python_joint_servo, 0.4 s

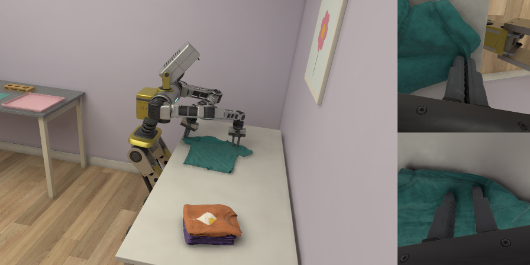R joints 89 -17 -115 38 -70 74 -42, 512 95 795, 0 0 -100, 100 9 0, 22. L joints 80 26 -101 138 -94 84 11, 174 77 811, -23 6 -97, -95 19 24, 2. Torso joints 334. Base. Camera 530 -1844 1735, -13 90 -41, 98 18 8
right.servo_j([1.556, -0.303, -2.013, 0.664, -1.229, 1.294, -0.734])
right.gripper.move(0.022)
left.servo_j([1.394, 0.454, -1.763, 2.417, -1.639, 1.474, 0.196])
left.gripper.move(0.002)
torso.move(0.334)
base.move(0.000, 0.000, 0.000)

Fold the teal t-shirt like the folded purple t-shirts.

right.servo_j([1.561, -0.306, -2.009, 0.653, -1.225, 1.303, -0.733])
right.gripper.move(0.026)
left.servo_j([1.391, 0.457, -1.765, 2.418, -1.635, 1.473, 0.189])
